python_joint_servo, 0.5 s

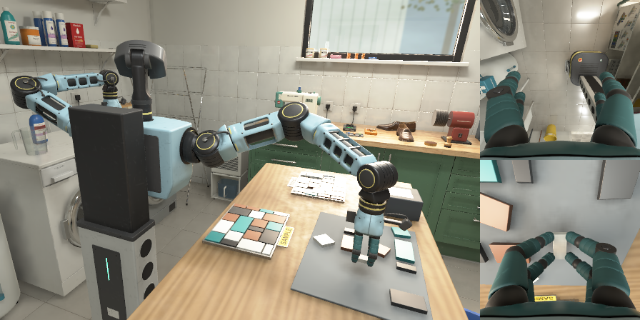R joints 136 56 74 77 61 73 -131, -19 -723 46, 0 -1 -100, -100 3 0, 15, tips 19 -15 130, 19 16 130, -19 15 130, -19 -16 130. L joints 34 121 -9 127 -53 95 -63, 300 349 200, -1 1 -100, 0 -100 -1, 112, tips 19 66 131, 19 -66 131, -19 -66 131, -19 66 131. Torso joints 637. Base. Camera -748 -644 522, 89 32 -32, 35 -94 3
right.servo_j([2.369, 0.977, 1.297, 1.351, 1.068, 1.273, -2.284])
right.gripper.move(0.015)
right.move_thumb(0.019, -0.015, 0.130)
right.move_index(0.019, 0.016, 0.130)
right.move_middle(-0.019, 0.015, 0.130)
right.move_ring(-0.019, -0.016, 0.130)
left.servo_j([0.597, 2.110, -0.162, 2.224, -0.920, 1.664, -1.093])
left.gripper.move(0.112)
left.move_thumb(0.019, 0.066, 0.131)
left.move_index(0.019, -0.066, 0.131)
left.move_middle(-0.019, -0.066, 0.131)
left.move_ring(-0.019, 0.066, 0.131)
torso.move(0.637)
base.move(0.000, 0.000, 0.000)

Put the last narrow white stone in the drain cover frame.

right.servo_j([2.226, 0.537, 1.521, 1.761, 1.059, 1.193, -2.194])
right.gripper.move(0.000)
right.move_thumb(0.019, -0.002, 0.124)
right.move_index(0.019, -0.006, 0.120)
right.move_middle(-0.019, -0.006, 0.120)
right.move_ring(-0.019, 0.005, 0.120)
left.servo_j([0.602, 2.110, -0.167, 2.227, -0.919, 1.663, -1.091])
